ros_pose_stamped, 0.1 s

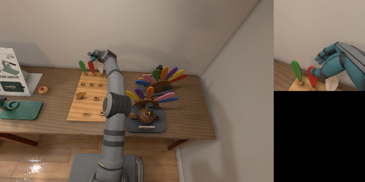R 710 199 171, 0 70 -71, 100 -1 0, 21, tips 12 23 105, 17 57 105, 4 57 106. Base. Camera 108 -62 770, 53 -5 -85, 1 -100 6
pose: {position: {x: 0.7097, y: 0.1987, z: 0.1715}, orientation: {x: -0.657, y: -0.652, z: -0.268, w: 0.267}}
gripper: {position: 0.0213}
thumb: {thumb_x: 0.0122, thumb_y: 0.0227, thumb_z: 0.1046}
index: {index_x: 0.0175, index_y: 0.0568, index_z: 0.1054}
middle: {middle_x: 0.0040, middle_y: 0.0566, middle_z: 0.1057}
base: {forward: 0.0000, left: 0.0000, turn_left: 0.000}

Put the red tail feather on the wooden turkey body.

pose: {position: {x: 0.7091, y: 0.2017, z: 0.1630}, orientation: {x: -0.656, y: -0.652, z: -0.272, w: 0.268}}
gripper: {position: 0.0212}
thumb: {thumb_x: 0.0123, thumb_y: 0.0226, thumb_z: 0.1046}
index: {index_x: 0.0174, index_y: 0.0571, index_z: 0.1054}
base: {forward: 0.0000, left: -0.0001, turn_left: 0.000}
